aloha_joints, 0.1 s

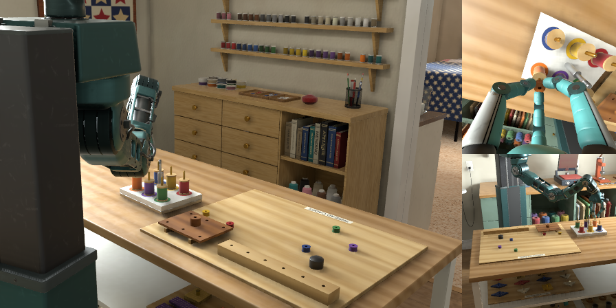R joints -24 58 68 22 -91 151, 612 282 945, 1 0 -100, -50 -86 -1, 15, tips 0 -15 152, 15 9 152, -14 8 152. Torso joints 566. Base. Camera -633 -582 1404, 88 39 -27, 42 -91 2
[-0.418, 1.015, 1.182, 0.385, -1.588, 2.643, 0.10, 0.000, -0.015, 0.152, 0.015, 0.009, 0.152, -0.014, 0.008, 0.152, 0.566, 0.000, 0.000, 0.000]

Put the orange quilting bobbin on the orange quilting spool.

[-0.418, 1.005, 1.178, 0.385, -1.576, 2.638, 0.00, 0.000, -0.007, 0.148, 0.006, 0.001, 0.147, -0.005, 0.003, 0.148, 0.566, 0.000, 0.000, 0.000]
